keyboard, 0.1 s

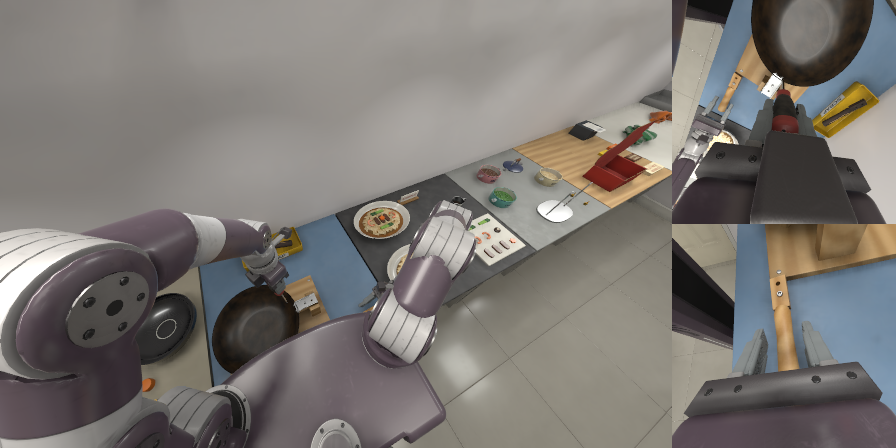R 113 849 249, -68 64 -35, -44 1 90, 49. L -166 581 245, 0 100 0, -78 0 63, 31. Base. Camera 892, 0 79 61, 100 0 0

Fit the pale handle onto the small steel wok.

R> f6 x4 L> x9
